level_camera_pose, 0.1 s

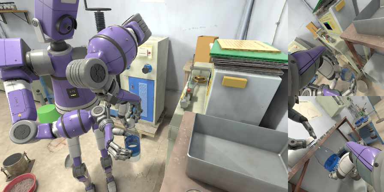R -50 428 374, 94 23 -27, -28 0 -96, 48, tips 15 12 125, 21 75 126, 4 75 125, -12 75 121. L -46 308 372, 0 100 0, -69 0 -73, 22, tips 16 -27 124, 21 -64 125, 4 -65 125, -13 -60 121. Camera 442, 0 49 87, 100 1 0
R488607343594523473472500404048t500500500i500500500m500500500r500500500 L489577343500600500431500427022t500500500i500500500m500500500r500500500

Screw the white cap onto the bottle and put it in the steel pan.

R488607343594522473472500404034t500530494i499481495m501493499r500496499 L488577343500600500425500434007t502482495i499510497m501508497
